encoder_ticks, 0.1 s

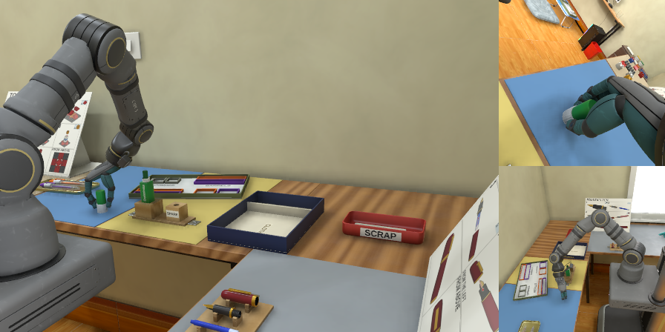R joints 18 41 34 101 19 51 -113, 423 165 761, 0 0 -100, -33 94 0, 19, tips 13 22 105, 18 54 105, 4 53 105. Torso joints 441. Base. Camera -373 -631 1117, 87 42 -25, 42 -91 -4
2257,2517,2436,3201,2268,2630,763,19,13,22,105,18,54,105,4,53,105,441,0,0,2048

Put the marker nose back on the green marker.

2256,2518,2436,3201,2268,2629,763,4,14,34,102,18,46,103,4,50,104,441,0,0,2048
